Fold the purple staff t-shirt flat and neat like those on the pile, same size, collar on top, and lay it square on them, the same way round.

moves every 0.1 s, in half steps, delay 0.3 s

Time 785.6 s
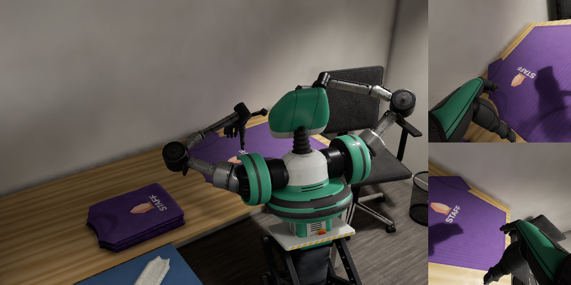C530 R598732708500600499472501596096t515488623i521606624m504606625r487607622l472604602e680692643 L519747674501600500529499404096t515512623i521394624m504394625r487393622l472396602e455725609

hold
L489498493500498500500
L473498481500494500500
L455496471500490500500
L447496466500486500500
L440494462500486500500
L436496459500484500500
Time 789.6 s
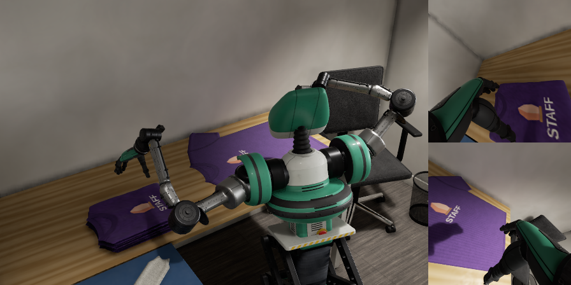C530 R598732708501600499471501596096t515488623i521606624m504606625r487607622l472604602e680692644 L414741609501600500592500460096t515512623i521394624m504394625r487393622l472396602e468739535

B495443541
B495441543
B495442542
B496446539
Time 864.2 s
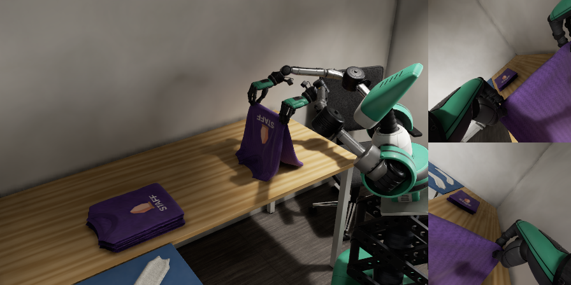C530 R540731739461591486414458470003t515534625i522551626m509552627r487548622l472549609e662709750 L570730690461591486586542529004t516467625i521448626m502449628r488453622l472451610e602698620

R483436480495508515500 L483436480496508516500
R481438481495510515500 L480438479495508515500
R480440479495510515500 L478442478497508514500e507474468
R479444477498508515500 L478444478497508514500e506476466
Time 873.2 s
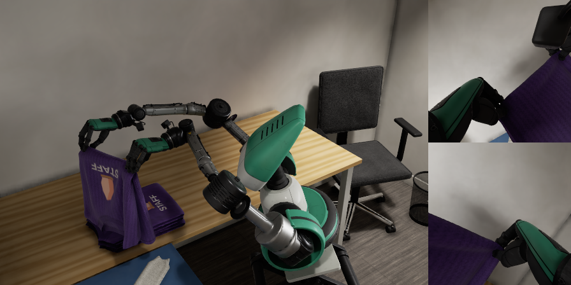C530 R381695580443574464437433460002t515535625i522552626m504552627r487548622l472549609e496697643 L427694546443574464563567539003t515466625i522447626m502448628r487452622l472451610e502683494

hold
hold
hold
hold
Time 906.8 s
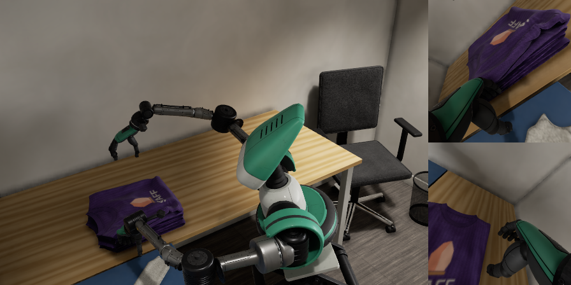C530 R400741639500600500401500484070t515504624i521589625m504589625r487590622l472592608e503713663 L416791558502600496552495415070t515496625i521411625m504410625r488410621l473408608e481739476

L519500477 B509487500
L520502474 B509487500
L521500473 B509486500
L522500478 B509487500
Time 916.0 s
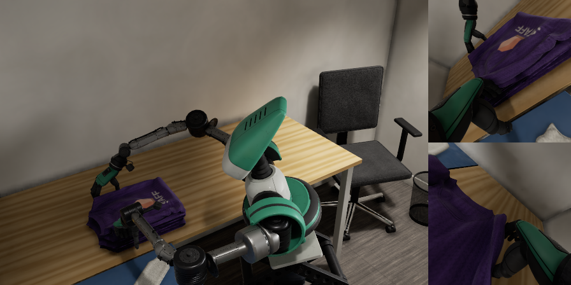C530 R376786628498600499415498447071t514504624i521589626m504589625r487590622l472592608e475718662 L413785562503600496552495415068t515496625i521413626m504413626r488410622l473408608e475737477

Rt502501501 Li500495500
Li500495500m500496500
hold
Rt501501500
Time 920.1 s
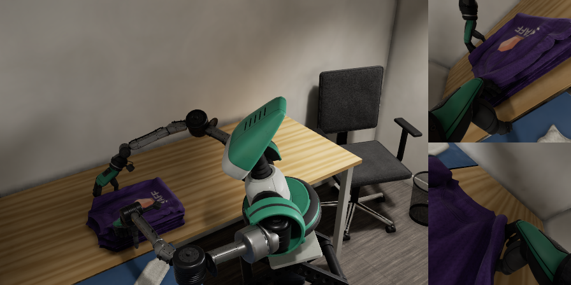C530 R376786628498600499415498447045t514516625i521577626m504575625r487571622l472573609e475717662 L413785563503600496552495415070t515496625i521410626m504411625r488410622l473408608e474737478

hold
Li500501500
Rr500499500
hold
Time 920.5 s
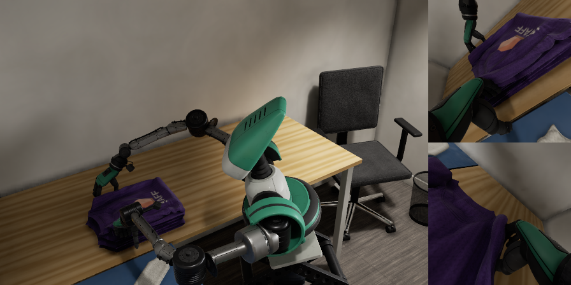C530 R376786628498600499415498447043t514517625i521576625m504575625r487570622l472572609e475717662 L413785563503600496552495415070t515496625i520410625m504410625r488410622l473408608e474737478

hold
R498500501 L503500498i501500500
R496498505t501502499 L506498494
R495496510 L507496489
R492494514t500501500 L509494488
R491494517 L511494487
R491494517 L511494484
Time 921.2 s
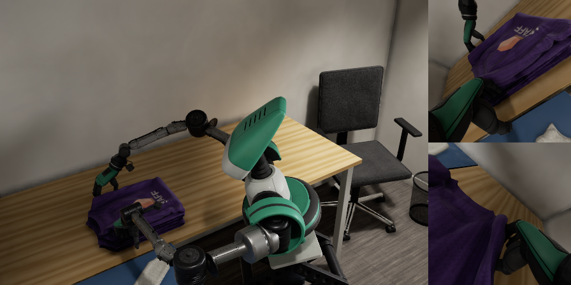C530 R376786629498600499415498447042t515518624i521575625m504575625r487569621l472572609e475717662 L413785562503600496552495415070t515496625i521411625m504410625r488410622l473408608e475737477

R489494516 L512494481
R489492516m500499500l500499500 L513494483
R490494515 L511494484
R490492515t500497500i500503500m500504500r500509500l500508500 L512494486e510490485
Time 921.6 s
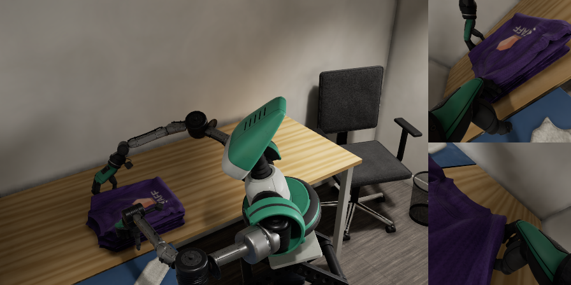C530 R374785632498600499415498447041t515518624i521575625m504575625r487569621l472572609e475719662 L415784559503600496552495415070t515496625i521411625m504410625r488410622l473408608e476736474

R492494514t500492500i500508500m500510500r500513500l501513500 L511494487
R493494511t500487500i500513500m500515500r500517500l501517500 L509494488
R500488507500502500500t500489500i500511500r500513500l501512499 L507492491501498502500
R509474504500504500500t500493500 L507490496505494504500
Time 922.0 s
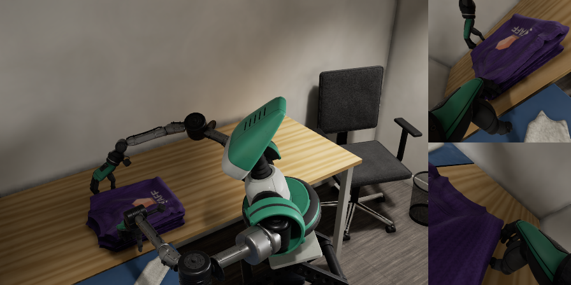C530 R372784635498600499415498447044t515517624i521577625m504576625r487574622l472576609e474720661 L418783556503600495552495415070t515496625i521411625m504410625r488410622l473408608e479736471

R520460502500506500500l500502499 L509484499506492506500
R523450500500506500500 L511482498507490508500
R526446501502508499500l499503499 L511478498507488508500
R528444500502510499500 L511478498510486508500
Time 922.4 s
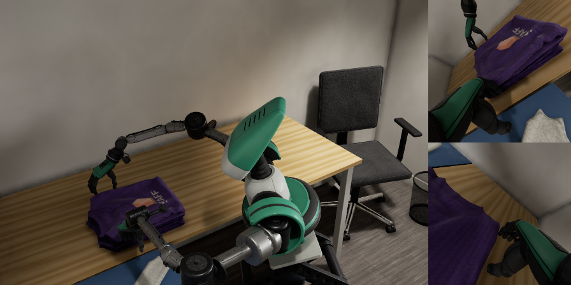C530 R372781637498600499414498449069t515505625i521589625m504589625r487589622l473588609e474720662 L419782555501600497554497416070t515496625i521411625m504410625r488410622l473408608e480735468

R529442499499510498500 L512476500511486510500
R532440499499510498500 L513474499511486510500
R535442500500510500500 L513472499511484510500
R535442500500510500500 L513472499511484510500
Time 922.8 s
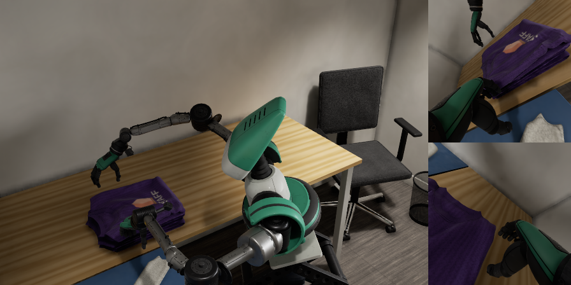C530 R377770637498600500411498454070t515504625i521589625m504589625r487590622l473589609e479712665 L421777554495600503561505421070t515496625i521411625m504410625r488410622l473408608e484734464

R535446500501510497500 L515474498512484512500
R534448498501510497500 L516472500512484512500
R534452498502512499500 L515474498511484510500e519492484
R535454500500512500500 L513474499511484510500
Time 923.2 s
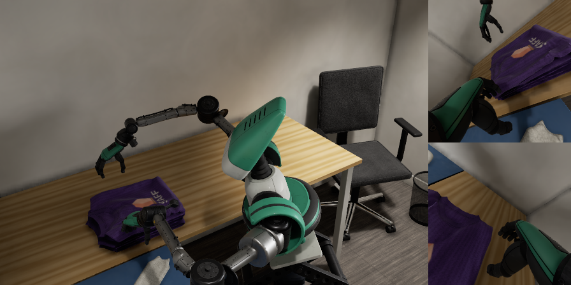C530 R384758636498600499408498461070t515504625i521589625m504589625r487590622l473589609e487705669 L423772554488599509569515429070t515496625i521411625m504410625r488410622l473408608e488733460

R533458501499510498500 L513474499509486511500
R531464500499508498500e527476502 L512476500509486511500
R528470500502508499500 L512478500508486509500
R525472499502508499500 L511480498510488508500
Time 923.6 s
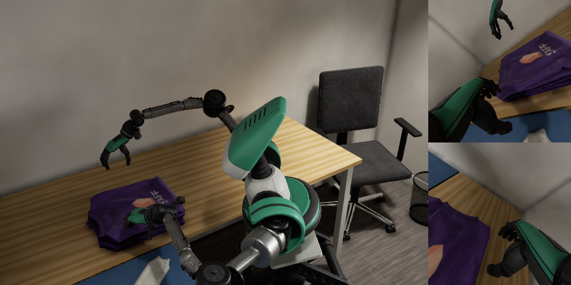C530 R391749636499600500405499468070t515504625i521589625m504589625r487590622l473589609e493698670 L426767554479597515575526439070t515496625i521411625m504410625r488410622l473408608e491732456

R522476498502508499500 L509482499509490507500
R521480499499506498500 L507484500506490506500
R513488499499504498500 L505488501505494504500
R507494500
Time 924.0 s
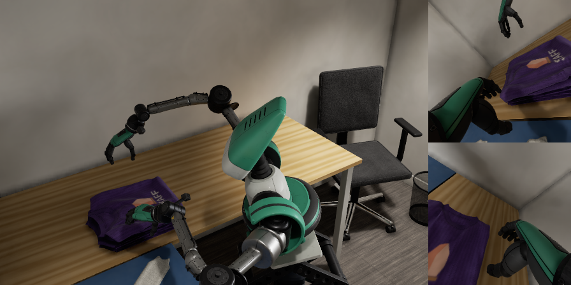C530 R396743636500600500404500474070t515504625i521589625m504589625r487590622l473589609e499694671 L427762554471594519578535448070t515496625i521411625m504410625r488410622l473408608e494733454

hold
hold
R500500500
hold
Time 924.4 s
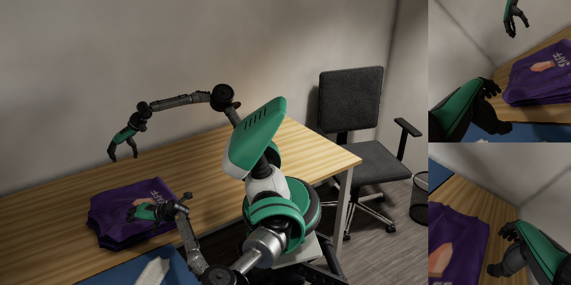C530 R399741636500600500403500476070t515504625i521589625m504589625r487590622l473589609e501693672 L428760554468593520579538452070t515496625i521411625m504410625r488410622l473408608e495733453

hold
hold
R500500500
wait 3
Lt507497501i500495499m500499500
Lt534478498i501481496m500487501r500495500l500499500
Lt554452485i503463486m500471499r499482499l497492497
Lt548431466i505456476m500450486r497464490l493484492
Lt513425454i504470481m501452477r496459483l489474482
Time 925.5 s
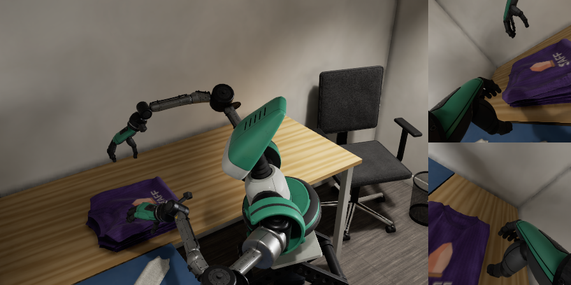C530 R398741636500600500403500476070t515504625i521589625m504589625r487590622l473589609e501693672 L428761554468593520579538452070t516495625i521410625m504410625r488410622l473408608e495733454

Lt489445464m501474484r496471484l491476480
Lt483471480i501492492m501490491r498486490l495486487
Lt490490493m500494494r499491491
Lt493496499r499493493l499497496
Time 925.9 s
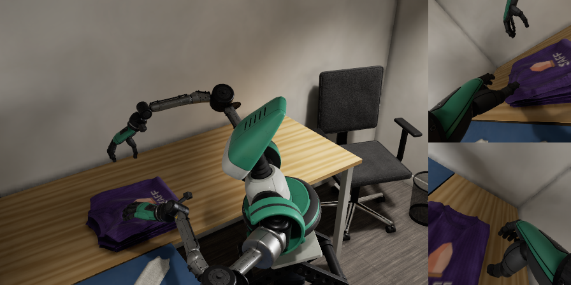C530 R398741636500600500403500476070t515504625i521589625m504589625r487590622l473589609e501693672 L428761554468593520579538452050t576427595i526364604m504360614r485375613l466393601e495733454

L504500507498496501500t497498500i500499499
L506502517499490503500t497499500r500498498
L508504528499484503500l499497497
L506506534501482502500e462496534
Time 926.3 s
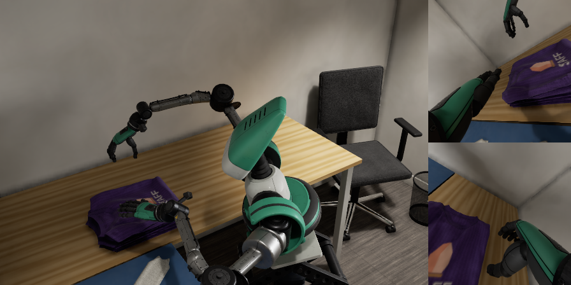C530 R398741636500600500403500476070t515504625i521589625m504589625r487590622l473589609e501693672 L428761554468593520579538452031t558397575i527356597m504347603r483357599l461380589e495733454

L508508537499480503500
L509510542500478504500l499498497
L511512545500474504500
L510516548500472504500l499498497
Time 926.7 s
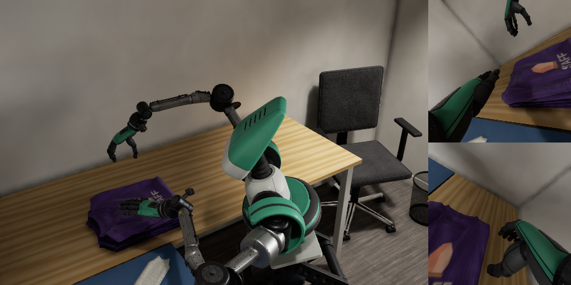C530 R398741636500600500403500476070t515504625i521589625m504589625r487590622l473589609e501693672 L429761559465592517583538459030t555396575i527356597m504347602r482355598l461379588e489733458

L511518549500472504500
L512522551500472504500e450504588
L511524554501472506500e455504592
L511524554500472507500e460508601
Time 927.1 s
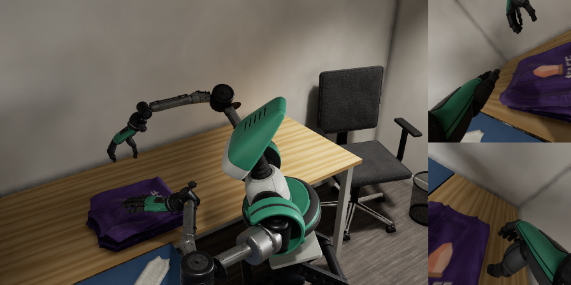C530 R398741636500600500403500476070t515504625i521589625m504589625r487590622l473589609e501693672 L431764567461591510588541474030t555396575i527356597m504347602r482355598l460379588e479734470

L511528554500472504500e468514603
L511528554500470504500
L510528552500472504500
L511530549500472504500
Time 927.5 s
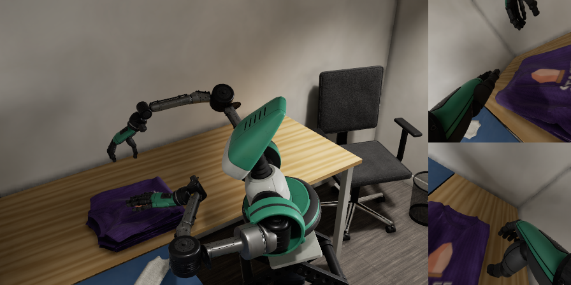C530 R398741636500600500403500476070t515504625i521589625m504589625r487590622l473589609e501693671 L433769577456590502589544492030t555396575i527356597m504346602r482355598l460378587e470735488

L510530548500474504500
L511530545500474504500e504516588
L510526543500478504500e507492582
L508524540500480504500e510468578
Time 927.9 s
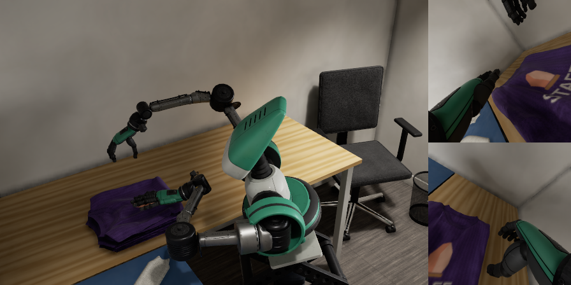C530 R398741636500600500403500476070t515504625i521589625m504589625r487590622l473589609e501693671 L434775587454589493588547510030t555396575i527356597m504346602r482355598l460378587e467740509

L506522534499482503500e513462572
L506520529499482503500e515470563
L503516521501488502500e512486544
L502516511l500498497e507502519
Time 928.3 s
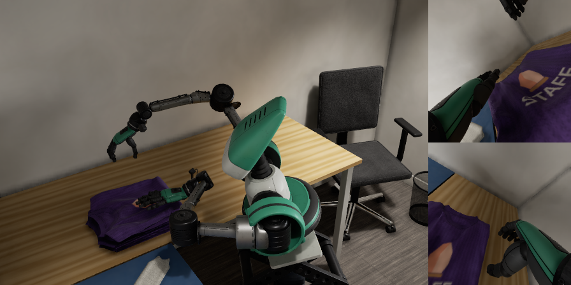C530 R398741636500600500403500476070t515504625i521589625m504589625r487590622l473589609e501693671 L436781596453587486584549525030t555396575i527356597m504347602r482355598l460378587e468739526

L500516500e502512503
L501518497e500518500
L502522499e500522500
L500524500e500524500
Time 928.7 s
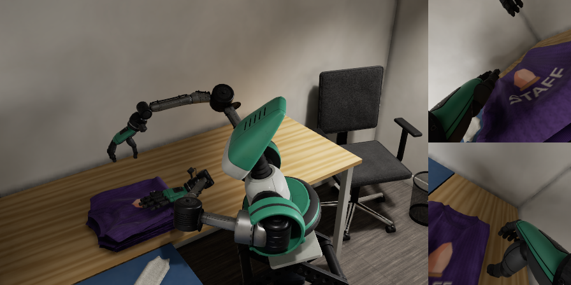C530 R398741636500600500403500476070t515504625i521589625m504589625r487590622l473589609e501693672 L437784600453587482580550532030t555396575i527356597m504346602r482355598l460378587e470736535

L500524500e500526500
L502524499e502528499
L502526499e503528501
L500524500e504526500
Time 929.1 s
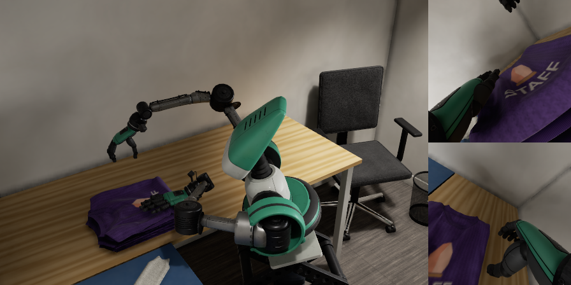C530 R398741636500600500403500476070t515504625i521589625m504589625r487590622l473589609e501693671 L437789600453587482580550532030t555396575i527356597m504346602r482355598l460378587e470740535

L501524502e503528501
L501522502e504526500
L502520499e504524502
L500516500e503520498
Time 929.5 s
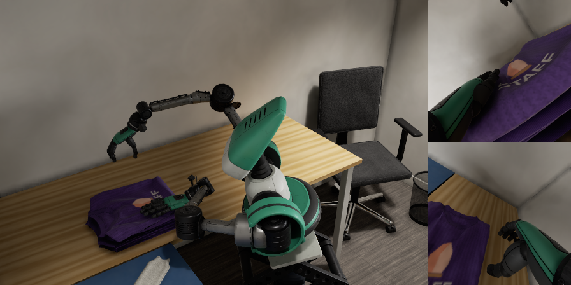C530 R398741636500600500403500476070t515504625i521589625m504589625r487590622l473589609e501693672 L437794600453587482580550532030t555396575i527356597m504346602r482355598l460378587e471745535

L502512499e502516499
Le502510499
hold
Lt500499499l499497496
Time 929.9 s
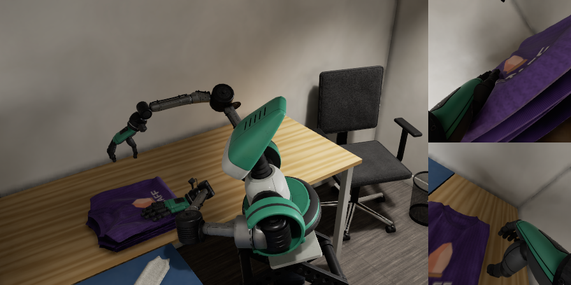C530 R398741636500600500403500476070t515504625i521589625m504589625r487590622l473589609e501693672 L437798600453587482580550532030t555396575i527356597m504346602r482355598l460378587e471750535

hold
Ll500498497
L500504500
L500506500
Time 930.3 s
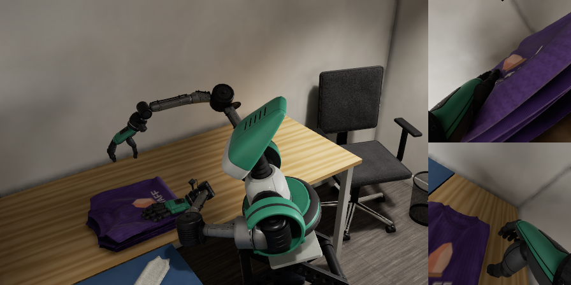C530 R398741636500600500403500476070t515504625i521589625m504589625r487590622l473589609e501693672 L437799600454587482581550532030t555396575i527356597m504346602r482355598l460378586e472751534

L500508500t501500500l500499498
L500508500t501501501e503514501
L500508500t502501501l499498497e504516500
L499508498t499500501l499498496e503514501
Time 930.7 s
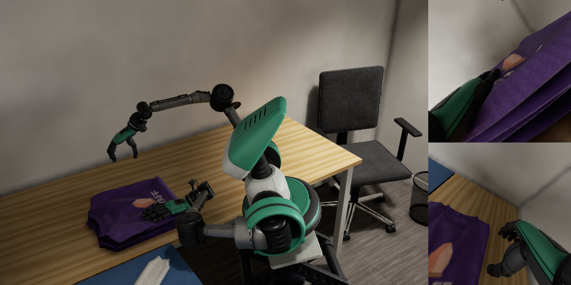C530 R398741636500600500403500476070t515504625i521589625m504589625r487590622l473589609e501693672 L437799600454587482581550532029t556396574i527356597m504346602r482355598l460378586e472751534

Ll499497496
Ll500498496
L497504499l500498496
Ll500498495
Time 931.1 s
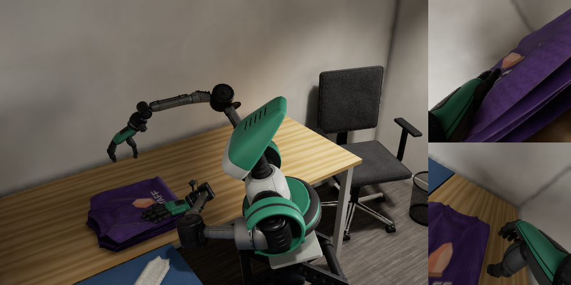C530 R399741636500600500403500476070t515504625i521589625m504589625r487590622l473589609e501693672 L437800600454587482581550532030t557397574i527356597m504346602r482355598l460378586e472753534

Lt501501500l499497494
Ll499497493
L500502500t501500500l499497493
L500494500l499497493e499488505
L498484501l500498495e497474507
